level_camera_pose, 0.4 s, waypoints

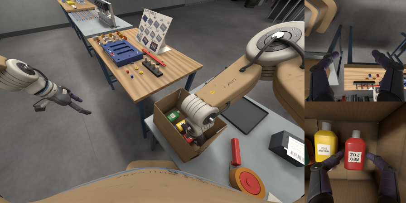R 203 537 183, 21 97 13, 56 -1 -83, 53, tips 0 -35 146, 0 35 146. L -330 401 283, 19 95 24, -71 -3 70, 80, tips 0 48 146, 0 -48 147. Base. Head 0 52. Camera 591, 0 79 61, 100 0 0
R551634296521597513556499417053t500500500i500500500 L417600321519595524429497570080t500500500i500500500 B500500500 E500500

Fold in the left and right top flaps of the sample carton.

R551628296521597513556499417054t500501500i500501500 L423598320521596518433501574105t500516500i500484500 E499500
